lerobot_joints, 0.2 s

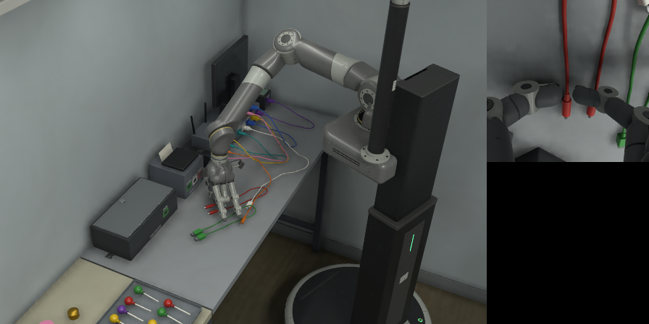R joints 1 83 56 101 -98 54 -86, 419 393 12, -9 14 -99, -96 24 12, 10, tips 0 -19 157, 30 120 161, 0 15 159, -30 124 158. Torso joints 897. Base. Camera -971 1521 1523, 60 -54 -60, -66 -75 1
{"j1.pos": 0.9, "j2.pos": 83.1, "j3.pos": 55.9, "j4.pos": 100.8, "j5.pos": -97.9, "j6.pos": 54.3, "j7.pos": -85.8, "grip.pos": 7, "thumb_x.pos": 0.0, "thumb_y.pos": -18.5, "thumb_z.pos": 157.2, "index_x.pos": 30.3, "index_y.pos": 120.1, "index_z.pos": 161.0, "middle_x.pos": 0.0, "middle_y.pos": 15.3, "middle_z.pos": 159.4, "ring_x.pos": -30.3, "ring_y.pos": 124.0, "ring_z.pos": 157.7, "t1.pos": 897.3, "forward.pos": 0.0, "left.pos": 0.0, "turn_left.pos": 0.0}

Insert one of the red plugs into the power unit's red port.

{"j1.pos": 0.6, "j2.pos": 83.6, "j3.pos": 55.4, "j4.pos": 100.4, "j5.pos": -98.2, "j6.pos": 53.7, "j7.pos": -85.6, "grip.pos": 5, "thumb_x.pos": 0.0, "thumb_y.pos": -16.9, "thumb_z.pos": 157.2, "index_x.pos": 30.3, "index_y.pos": 122.7, "index_z.pos": 158.4, "middle_x.pos": 0.0, "middle_y.pos": 13.4, "middle_z.pos": 158.7, "ring_x.pos": -30.3, "ring_y.pos": 123.5, "ring_z.pos": 157.2, "t1.pos": 897.3, "forward.pos": 0.1, "left.pos": 0.0, "turn_left.pos": 0.0}
